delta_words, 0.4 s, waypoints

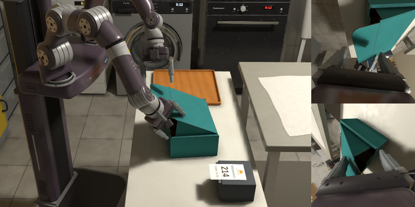R 58 850 1223, 50 77 41, -59 64 -48, 94. L 5 756 1379, 7 88 -48, 99 -14 -10, 94. Base. Camera 986, 0 53 85, 100 0 0

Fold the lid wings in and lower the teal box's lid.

R down 1 tipaway 0 L right 1 down 7 near 66 tipnear 6 ccw 4 tipleft 6 B500500500
